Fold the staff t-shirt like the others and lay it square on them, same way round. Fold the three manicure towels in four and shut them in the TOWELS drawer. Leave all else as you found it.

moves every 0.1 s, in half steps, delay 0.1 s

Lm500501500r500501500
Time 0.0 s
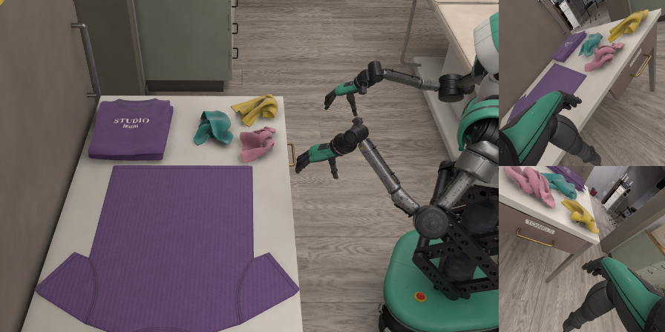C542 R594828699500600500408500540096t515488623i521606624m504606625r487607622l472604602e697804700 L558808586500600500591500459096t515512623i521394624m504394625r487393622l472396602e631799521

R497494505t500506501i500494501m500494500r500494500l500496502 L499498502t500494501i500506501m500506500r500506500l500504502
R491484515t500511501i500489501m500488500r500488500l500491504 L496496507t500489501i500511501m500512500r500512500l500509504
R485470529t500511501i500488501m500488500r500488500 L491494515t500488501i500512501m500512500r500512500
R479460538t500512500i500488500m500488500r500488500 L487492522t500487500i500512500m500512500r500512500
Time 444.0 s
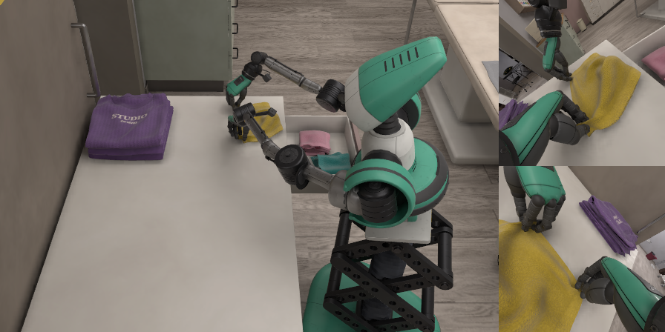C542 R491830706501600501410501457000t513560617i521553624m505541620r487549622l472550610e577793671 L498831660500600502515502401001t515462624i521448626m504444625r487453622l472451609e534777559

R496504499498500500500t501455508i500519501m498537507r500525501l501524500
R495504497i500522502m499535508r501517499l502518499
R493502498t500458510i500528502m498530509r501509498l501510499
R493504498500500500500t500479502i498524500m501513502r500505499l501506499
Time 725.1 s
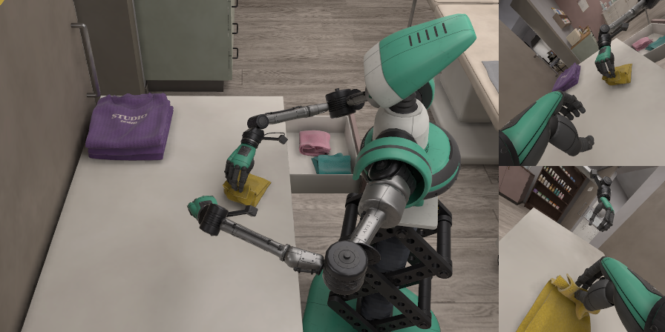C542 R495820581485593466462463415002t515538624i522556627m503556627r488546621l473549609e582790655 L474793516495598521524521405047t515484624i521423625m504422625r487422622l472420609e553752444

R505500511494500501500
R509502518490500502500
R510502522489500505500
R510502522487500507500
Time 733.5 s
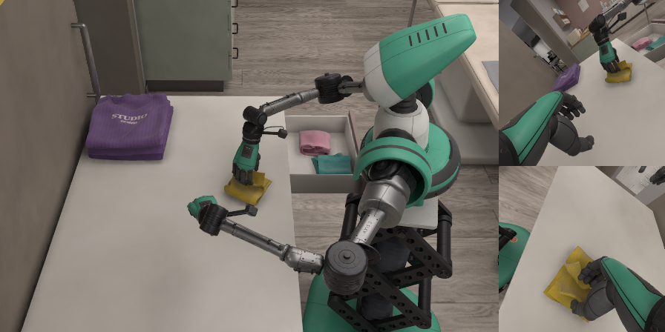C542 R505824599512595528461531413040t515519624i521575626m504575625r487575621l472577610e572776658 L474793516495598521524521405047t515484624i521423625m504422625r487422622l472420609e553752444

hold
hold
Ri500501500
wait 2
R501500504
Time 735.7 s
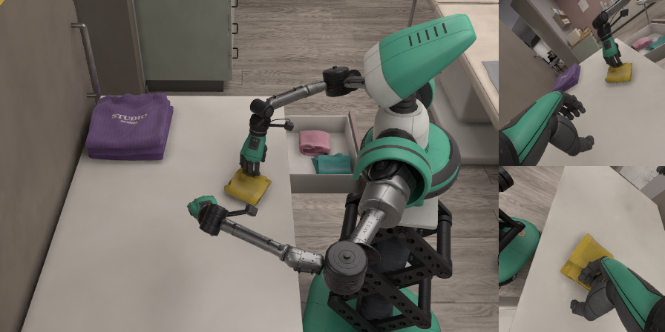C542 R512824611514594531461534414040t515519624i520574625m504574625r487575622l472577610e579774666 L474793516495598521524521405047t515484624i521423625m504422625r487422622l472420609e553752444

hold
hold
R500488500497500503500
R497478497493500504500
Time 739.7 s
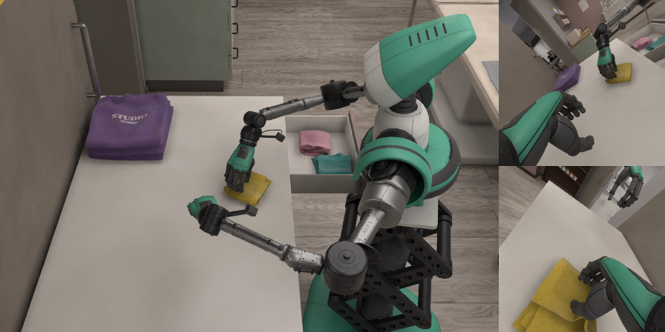C542 R497827591498600495459495409040t515519624i520574625m504574625r487575622l472577610e577783658 L474793516495598521524521405047t515484624i521423625m504422625r487422622l472420609e553752444

R500506502506500499500
R503506503
R503504503
R503502505r500499499
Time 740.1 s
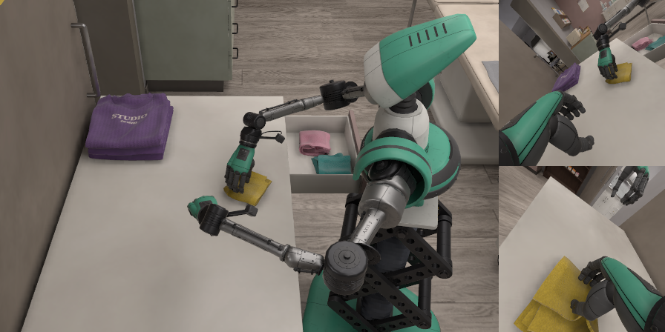C542 R498828592499600498459498409040t515520624i520574625m504575625r487575622l472577610e577783657 L474793515495598521524521405047t515484624i521423625m504422625r487422622l472420609e553752444

R504502507
R504502507
R504502509
R504502509
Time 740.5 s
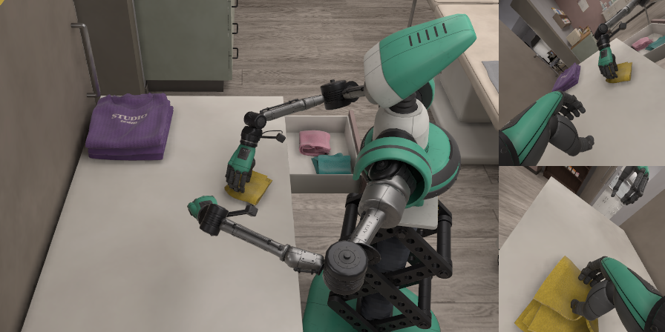C542 R498828593499600498459498409039t515520624i520575625m504575625r487575621l472577610e578783658 L474793516495598521524521405047t515484624i521423625m504422625r487422622l472420609e553752444

R505502511t501499500i501500501
R502502510t501498500
R502502508i501499501
hold
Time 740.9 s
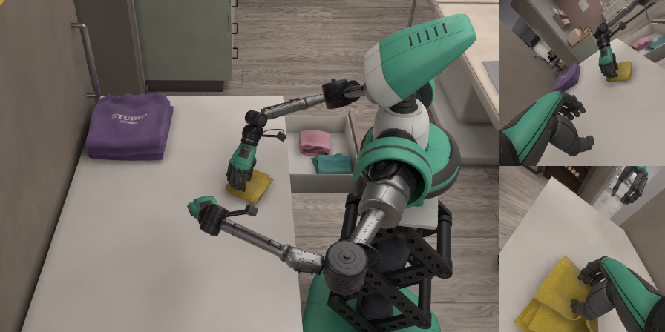C542 R499828595499600498459497409040t515520624i521575626m504575625r487575621l472577610e579783659 L474793516495598521524521405047t515484624i521423625m504422625r487422622l472420609e553752444

Rt500498501i500499500r500500501
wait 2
R500502502502500500500i500500499m500499500
Rt499498500r501500500
R504502507
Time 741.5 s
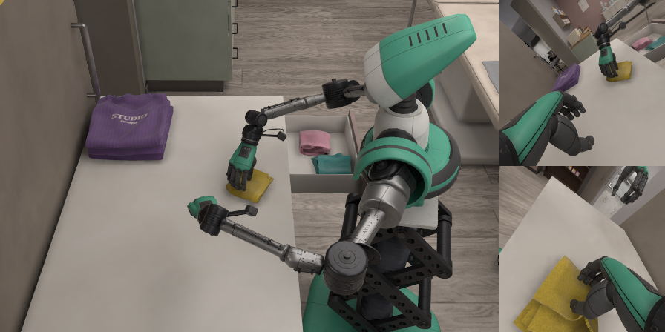C542 R499828595499600499459498409039t516520625i521574625m504574625r487575622l472577610e579783659 L474793516495598521524521405047t515484624i521423625m504422625r487422622l472420609e553752444

R505502513500498498500
R510502522500494498500r500500499
R511502528500492500500t500498500
R514502530500492500500m500500501
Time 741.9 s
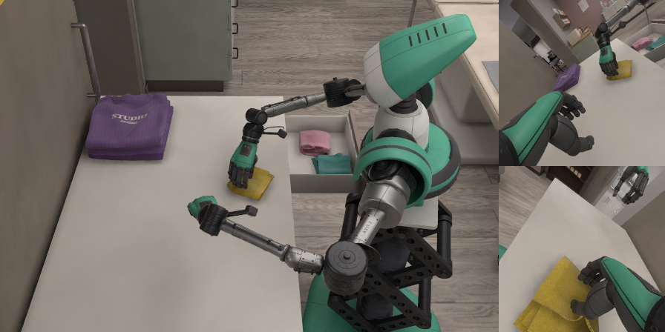C542 R501828598499600498461498408040t515519625i521574625m504574625r488575621l472577610e580783661 L474793515495598521524521405047t515484624i521423625m504422625r487422622l472420609e553752444

R514502531500492500500r499500500
R516502531500492500500
R516504529500492500500
R516504529500492498500
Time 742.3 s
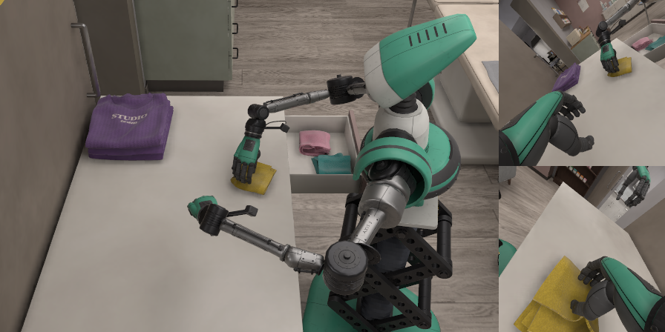C542 R504828604499600498467498406040t515519624i521574625m504574626r487575621l472577610e583782664 L474793515495598521524521405047t515484624i521423625m504422625r487422622l472420609e553752444

R516502529500492498500i499500501r500499500
R516502531502492500500m500500499
R516504529502492500500
R516504531500492500500
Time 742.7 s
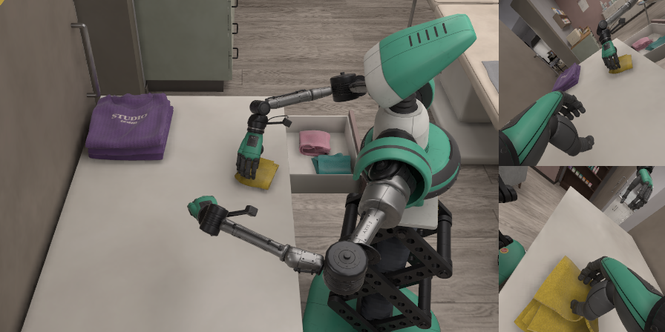C542 R507828610499600499472498404040t515519624i520574626m504574625r487575621l472577610e586781667 L474793515495598521524521405047t515484624i521423625m504422625r487422622l472420609e553752444

R516502529500492498500
R516504529500492498500i501500500r500500501
R516504529500492500500
R518502530500492500500i501500499
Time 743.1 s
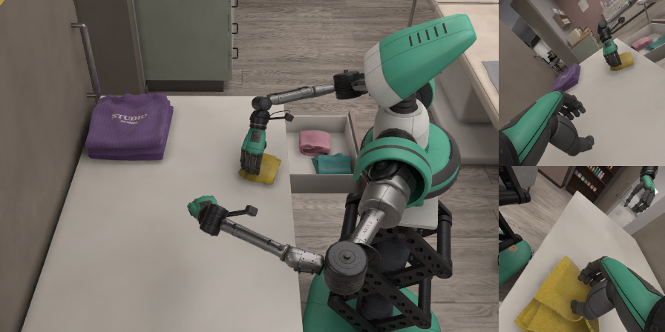C542 R510828616499600498478498403040t515519624i521574626m504574625r487575622l472577610e589780669 L474793515495598521524521405047t515484624i521423625m504422625r487422622l472420609e553752444

R518502530501492498500r500499500
R518504529501492498500
R518504529500492500500
R518502529500494500500m499500500
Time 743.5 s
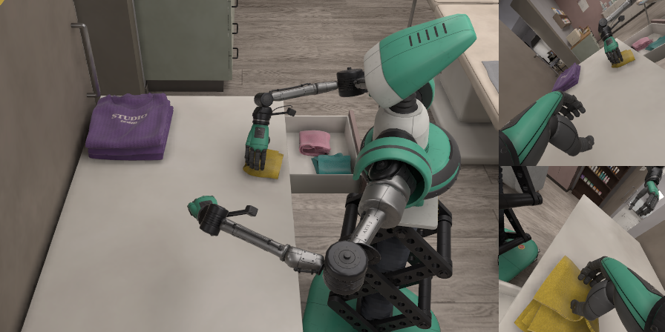C542 R514828622500600498484498401040t515519624i521574625m504574625r487575622l472577610e592779671 L474793515495598521524521405047t515484624i521423625m504422625r487422622l472420609e553752444

R518502529500494500500t501498500r500499499
R518504529500494498500
R519504526500494498500
R519502526500494500500
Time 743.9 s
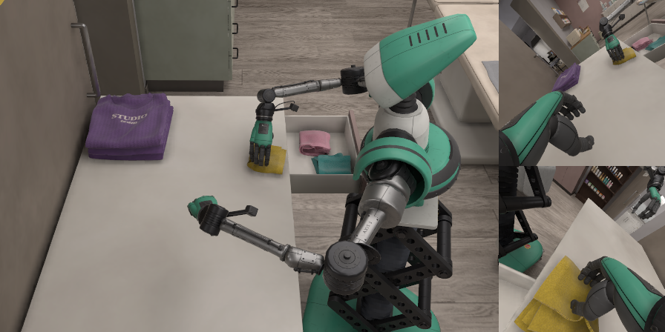C542 R517828627500600498488498401040t515519624i521574625m503574625r487574621l472577610e596778673 L474793516495598521524521405047t515484624i521423625m504422625r487422622l472420609e553752444

R521502526500494500500m501500500
R522504528502494500500i500500501m501500501r500501500
R521504526502494500500
R521502526500494498500
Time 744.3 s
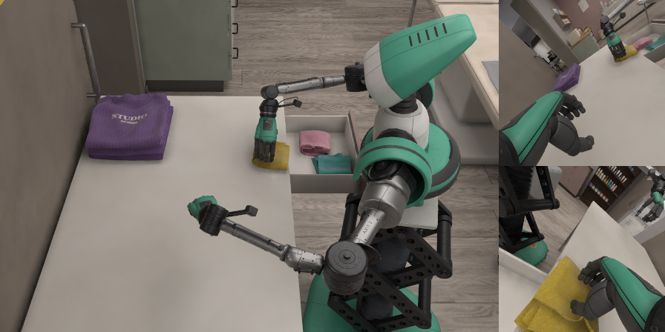C542 R522828632499600499492498400040t515519624i521575626m504574625r487575621l472577610e599776675 L474793515495598521524521405047t515484624i521423625m504422625r487422622l472420609e553752444

R523502525500494498500
R523504525500494500500
R523504525500494500500
R523502525500494498500r501499501
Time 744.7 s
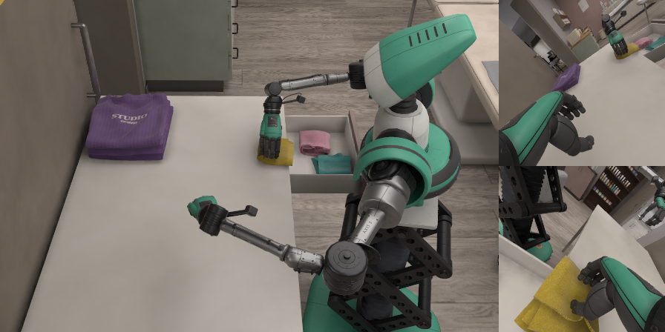C542 R526828637500600498497498400040t515519624i521574626m504574626r487575621l472577610e603775677 L474793515495598521524521405047t515484624i521423625m504422625r487422622l472420609e553752444

R523502525500494498500
R520504520i499499499m500500499
R514504515502496500500
R508502508
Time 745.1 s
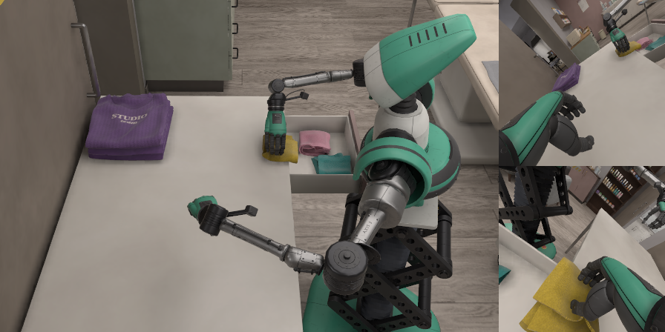C542 R530828642500600498500498400040t515519624i521574625m504574625r488575622l472577610e607773679 L474793516495598521524521405047t515484624i521423625m504422625r487422622l472420609e553752444

Rt500499501r499500500
hold
Ri501500500r499500499
Ri501501500
Rm500501501
Rt501499500
hold
R500494500500502500500t501493499i500506500m500506500r500506500l500505500
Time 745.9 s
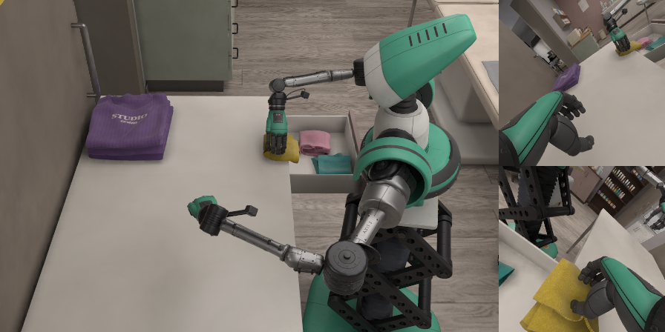C542 R531828642500600499501499400040t515519625i521574625m504575625r487575621l472577610e607772679 L474793516495598521524521405047t515484624i521423625m504422625r487422622l472420609e553752444

R500482500500504500500t501485499i500513500m500514500r500513500l500511500
R498470500498508500500t501478499i500521500m500521499r501518500l501511499
R496458501498512500500t500478499i500518500m500518499r500516500l501511497
R496458499500516500500t499489500i500510500m500510500r500510500l500510496
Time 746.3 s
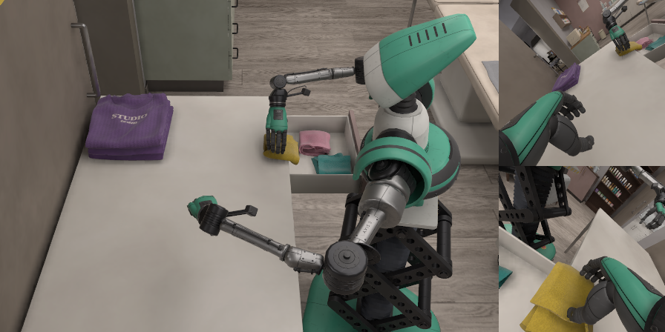C542 R531824642500600498497498400075t516502624i521592625m504592625r488590621l473588609e608771680 L474793516495598521524521405047t515484624i521423625m504422625r487422622l472420609e553752444

R494470500500522500500t499498500i500502500m500503500l499508497
R493482498498526500500
R491490498498528500500m500499500
R487490497498528500500
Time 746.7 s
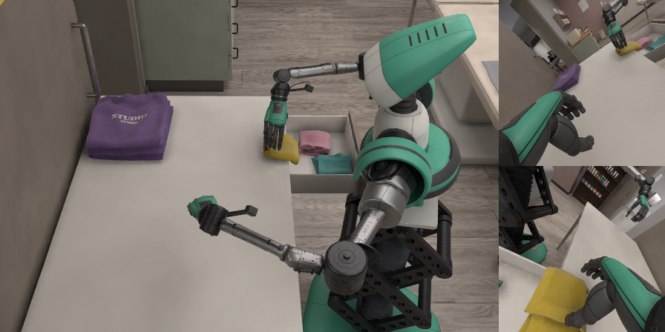C542 R529818642500600498480498402086t515496624i521597625m504597625r487597622l472598606e611768682 L474793516495598521524521405047t515484624i521423625m504422625r487422622l472420609e553752444

R487492497499528502500
R485492498499528502500
R484492496498528500500
R485494498498530500500
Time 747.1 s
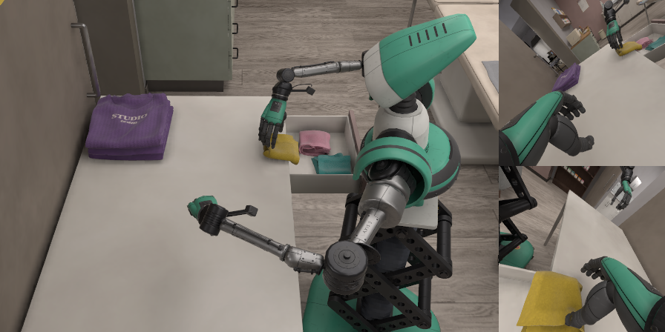C542 R526816641499600497460497408085t515496624i521597625m504597625r487597622l472598606e614766682 L474793516495598521524521405047t515484624i521423625m504422625r487422622l472420609e553752444

R487496497498530500500
R487496497499528502500
R489496497499528502500
R491496498499530502500
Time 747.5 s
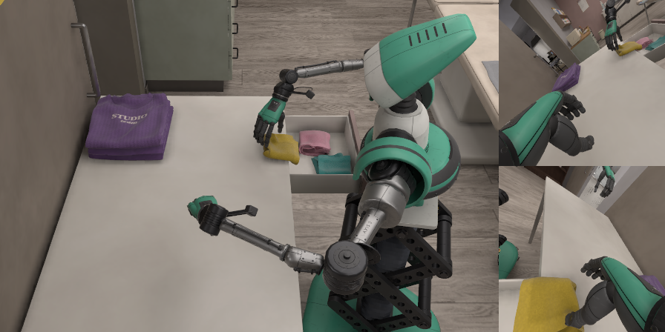C542 R523815641497600496442495419085t515496624i521597625m504597625r487597622l472598606e616765683 L474793516495598521524521405047t515484624i521423625m504422625r487422622l472420609e553752444

R495498497498528500500
R500498500497528503500
R500500502498528507500
R502500501498528507500
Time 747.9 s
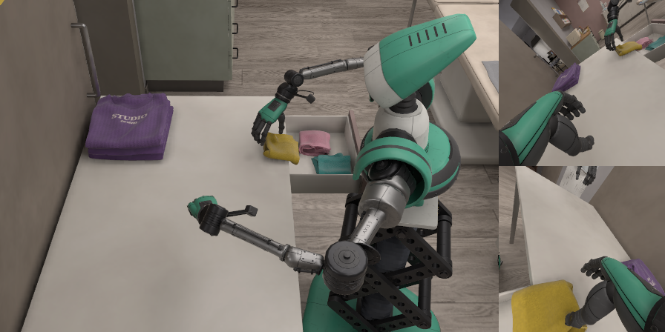C542 R522815640495600496425493434085t515496624i521597625m504597625r487597622l472598606e619762684 L474793516495598521524521405047t515484624i521423625m504422625r487422622l472420609e553752444

R504500499496528507500
R502498501496528509500
R502498501496528509500
R504500501496526507500
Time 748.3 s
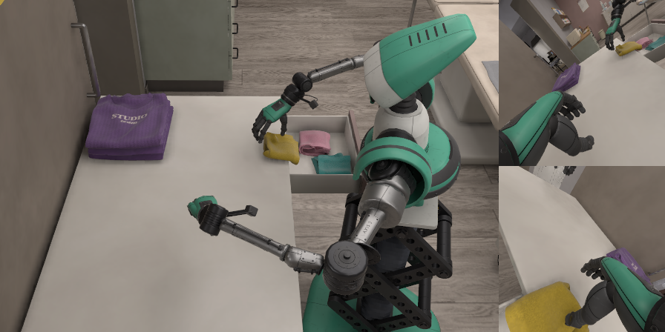C542 R522815641488599495414487451085t515496624i521597625m504597625r487597622l472598606e625758685 L474793516495598521524521405047t515484624i521423625m504422625r487422622l472420609e553752444

R504500501496526507500
R505500503496528507500
R505498503496528507500
R504500501496528507500
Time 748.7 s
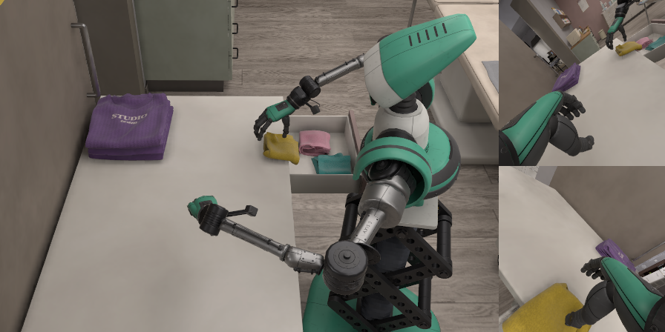C542 R523815641482598495407481470085t515496624i521597625m504597625r487597622l472598606e628754685 L474793516495598521524521405047t515484624i521423625m504422625r487422622l472420609e553752444

R505500503496528507500
R510500506497524513500
R520502505497518519500
R532506504498512523500
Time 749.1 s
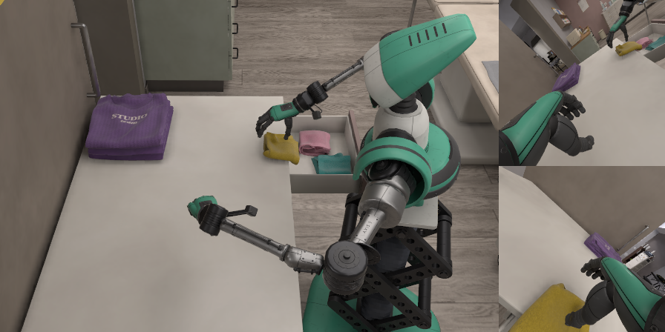C542 R524815642473596497405473488085t515496624i521597625m504597625r487597622l472598606e631751685 L474793516495598521524521405047t515484624i521423625m504422625r487422622l472420609e553752444

R540508504498508523500
R546508503498508523500
R552512503498508523500e519470495 Le500502500
R557514504499508527500
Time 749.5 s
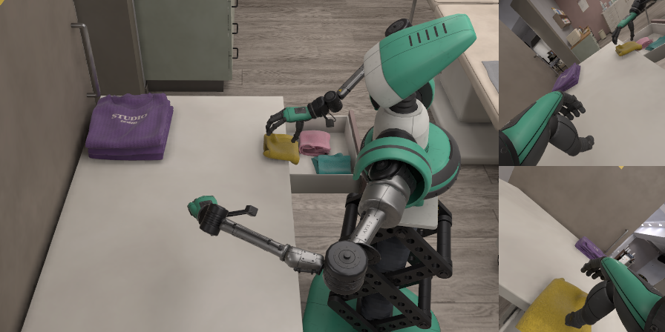C542 R532817643457590498410456495085t515496624i521597625m504597625r487597621l472598606e634740685 L474793516495598521524521405047t515484624i521423625m504422625r487422622l472420609e553752444

R552514503499508527500
R547518498498506525500
R539526498498504523500
R533534500500502523500
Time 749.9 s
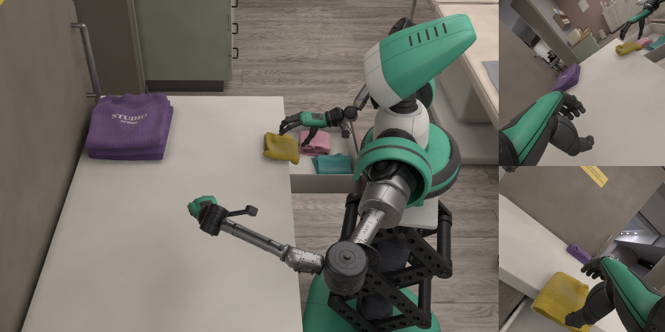C542 R543820644440580500420440501085t515496624i521597625m504597625r487597621l472598606e637739684 L474793516495598521524521405047t515484624i521423625m504422625r487422622l472420609e553752444

R529542499499500521500
R526548497499498521500
R520542497500500516500
R514532498501500510500
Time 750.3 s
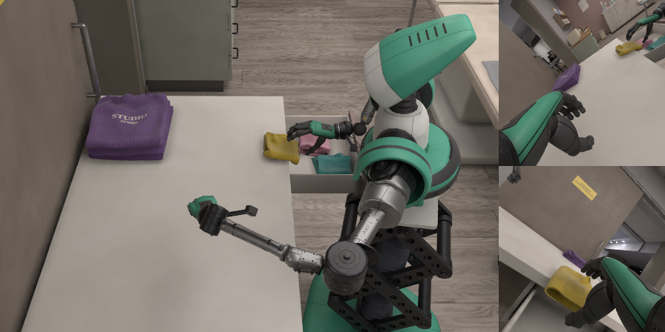C542 R548829644428569500431428501085t515496624i521597625m504597625r487597621l472598606e636749684 L474793516495598521524521405047t515484624i521423625m504422625r487422622l472420609e553752444

R506518499501500504500
R502506500500500502500
hold
R500498500
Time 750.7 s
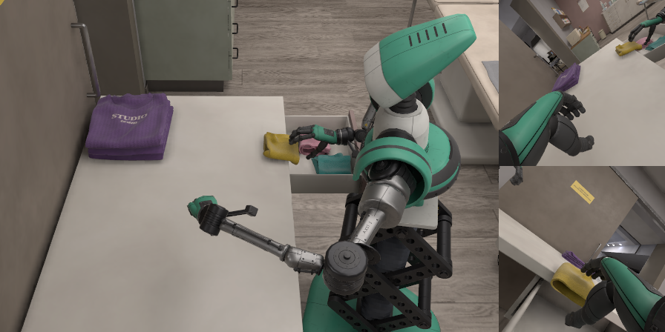C542 R549832644425567500433425501085t515496624i521597625m504597625r487597621l472598606e636754684 L474793516495598521524521405047t515484624i521423625m504422625r487422622l472420609e553752444

hold
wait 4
R496500501t500496500i500505500m500504500r500505500l500503498
R490504501
R485508500i500503500l500502499
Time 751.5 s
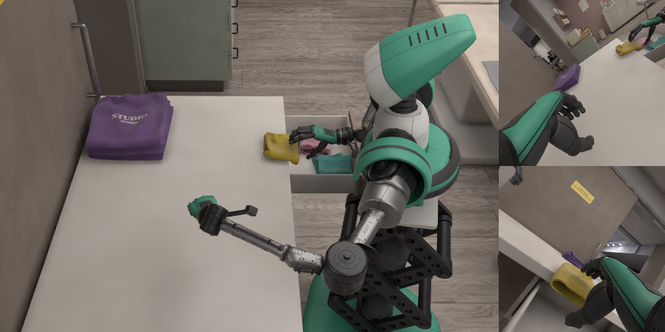C542 R549832644425567501433425501088t515495624i521598625m504598625r487598622l472598605e636754684 L474793516495598521524521405047t515484624i521423625m504422625r487422622l472420609e553752444

R481510499l500502500
R482508501m500501500
R482504501
R479502499
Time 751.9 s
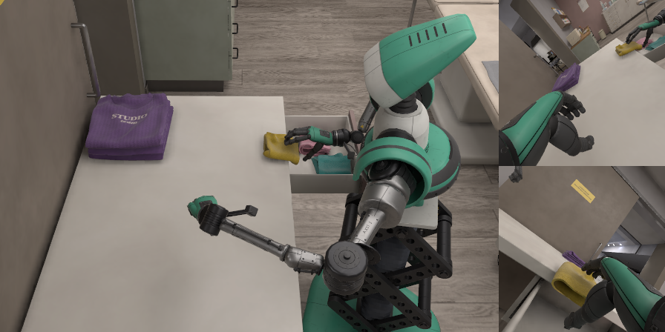C542 R545833644425566500434425501094t515492624i521602625m504601625r487602622l472601604e635757683 L474793516495598521524521405047t515484624i521423625m504422625r487422622l472420609e553752444

R477500500
R477500500502500500500
R477500500
R478498502
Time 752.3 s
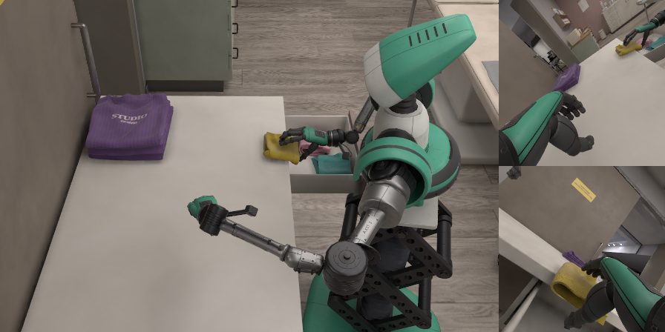C542 R540834644425567501433425500094t515492624i521601625m504601625r487602622l472600605e634760683 L474793516495598521524521405047t515484624i521423625m504422625r487422622l472420609e553752444

R480498501
R482498501
R482496501
R484488500
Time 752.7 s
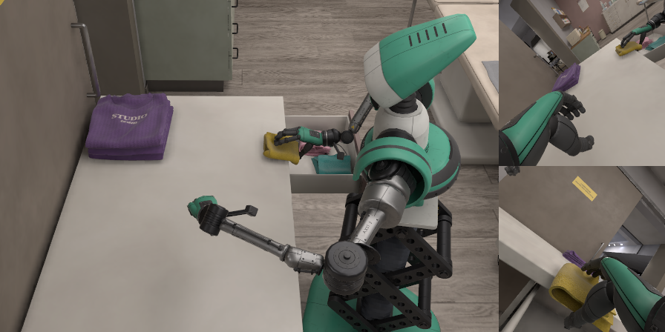C542 R536834644426567501433426500094t515492624i521601625m504601625r487602622l472600605e633762683 L474793516495598521524521405047t515484624i521423625m504422625r487422622l472420609e553752444

R487482499
R492480500
R494478500
R496478501
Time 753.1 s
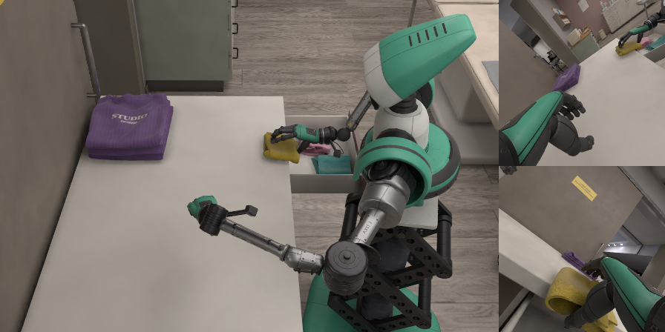C542 R533831644426567501433426500094t515492624i521601625m504601625r487602622l472600605e632761683 L474793516495598521524521405047t515484624i521423625m504422625r487422622l472420609e553752444

R496478501
R498482500
R500486500
R500492500
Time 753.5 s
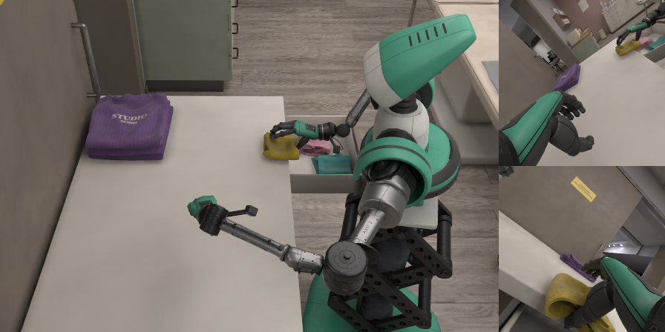C542 R532826644426567501433426500094t515492624i521601625m504601625r487602622l472600605e633758684 L474793516495598521524521405047t515484624i521423625m504422625r487422622l472420609e553752444

hold
hold
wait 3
R502502500
hold
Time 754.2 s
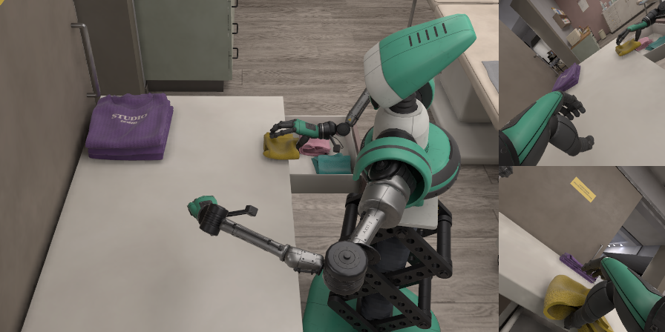C542 R532825644426567501433426500094t515492624i521601625m504601625r487602622l472600605e633757684 L474793516495598521524521405047t515484624i521423625m504422625r487422622l472420609e553752444

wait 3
R502498500t500506500i500495500m500495500r500495500l500496502
R504498499l500495502
Rt500506500i500495500m500495500r500495500
R504500501t500506500i500495500m500495500r500495500l500497501
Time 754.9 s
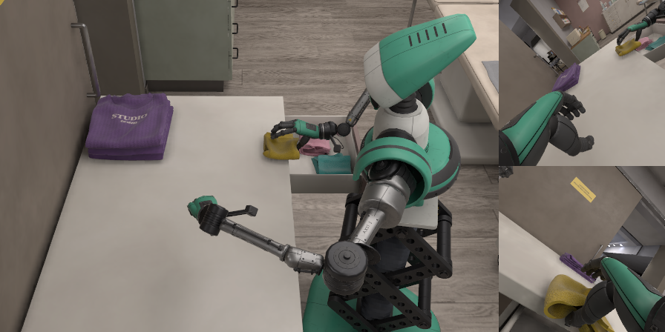C542 R533826644426567501433426500085t515497624i521597625m504598625r487598622l472596606e633757684 L474793516495598521524521405047t515484624i521423625m504422625r487422622l472420609e553752444

R504500501t500507500i500495500m500495500r500495500l500496502
R506500499t500506500i500495500m500495500r500495500l500491502
R506498499t500506500i500495500m500495500r500495500l500490502
Rt500506500i500495500m500495500r500495500
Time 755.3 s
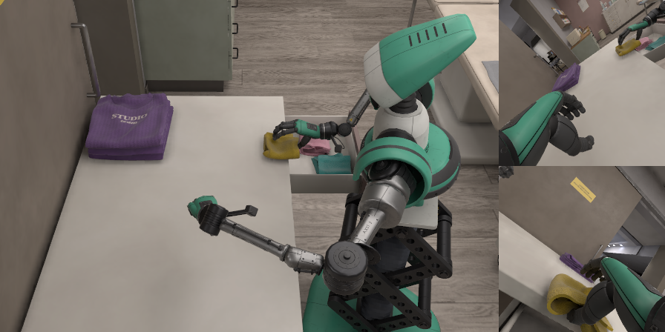C542 R534826644426567501433426500072t515504624i521591625m504592625r487592621l472590609e633756684 L474793516495598521524521405047t515484624i521423625m504422625r487422622l472420609e553752444

R504498499t500505500i500495500m500495500r500495500l500496500
R504500499t500505500i500495500m500495500r500495500l500496500
R504500501t500505500i500495500m500495500r500495500l500496500
R504500501i500495500m500495500r500495500l500496500
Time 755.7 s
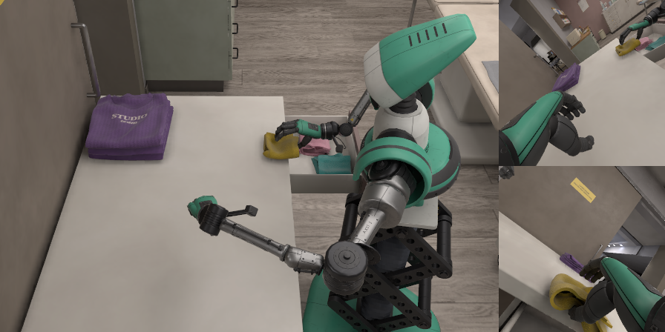C542 R535826643426567501433426500060t515510624i521585625m504586625r487586621l473581609e634756684 L474793516495598521524521405047t515484624i521423625m504422625r487422622l472420609e553752444

R504498499t500504500i500495500m500495500r500495500l500496500
R504498499t500504500i500495500m500495500r500495500l500496500
R504498501t500504500i500495500m500495500r500495500l500496500
R504500501t500504500i500495500m500495500r500495500l500496500
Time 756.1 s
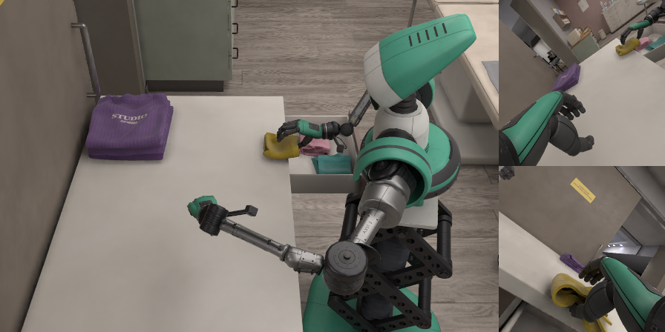C542 R535825643426567501433426500049t515515624i521578625m504579625r487580621l472576609e634755684 L474793516495598521524521405047t515484624i521423625m504422625r487422622l472420609e553752444

R502502500t500504500i500495500m500495500r500495500l500496500
R502504500t500504500i500495500m500495500r500495500l500495500
R502504500t500504500i500495500m500495500r500495500l500495500
R502504500t500504500i500495500m500495500r500495500l500495500
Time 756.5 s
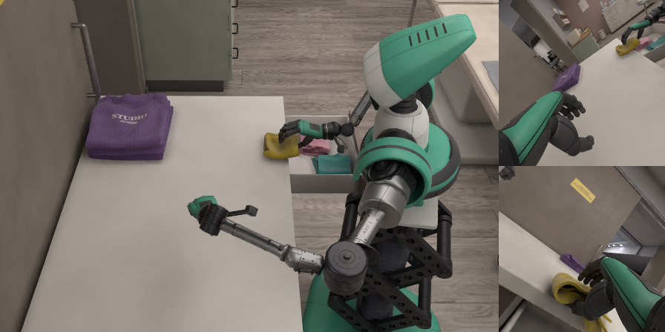C542 R536826643426567501433426500038t515520624i521572625m504573625r488573622l472571609e634755684 L474793516495598521524521405047t515484624i521423625m504422625r487422622l472420609e553752444

R502504500t500504500i500495500m500495500r500495500l500494500
R502504500t500504500i500495500m500495500r500495500l500494500
R502504500t500504500i500495500m500495500r500495500l500494500
R502504500t500504500i500495500m500495500r500495500l500494500
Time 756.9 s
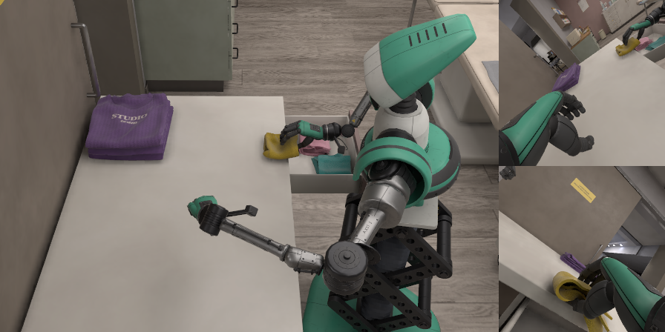C542 R536827643426567501433426500027t515524624i521566625m504567625r488567622l472564610e634756684 L474793516495598521524521405047t515484624i521423625m504422625r487422622l472420609e553752444

R502506501t500505500i500494500m500495500r500495500l500494500
R502506501t500505500i500494500m500495500r500495500l500494500
R502504500t500505500i500494500m500495500r500495500l500494500
R502504500t500505500i500494500m500495500r500495500l501494500
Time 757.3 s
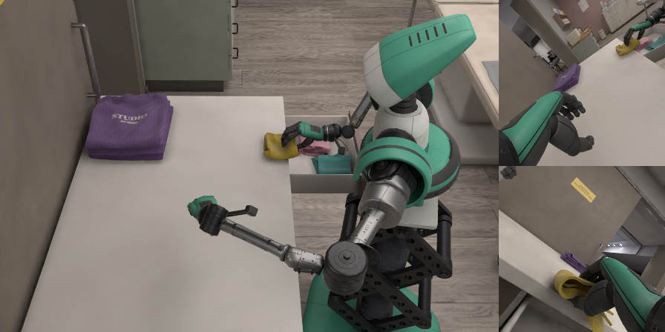C542 R537828644426567501433426500016t515529624i521560626m504561625r488561622l472556610e634757684 L474793516495598521524521405047t515484624i521423625m504422625r487422622l472420609e553752444

R504504499t500506500i500493500m500495500r500495500l501494500
R504504499t500507500i500492499m500494500r500495500
R504504499t500504499i500490497m500494499r500495500
Ri500494498m500493499r500494500
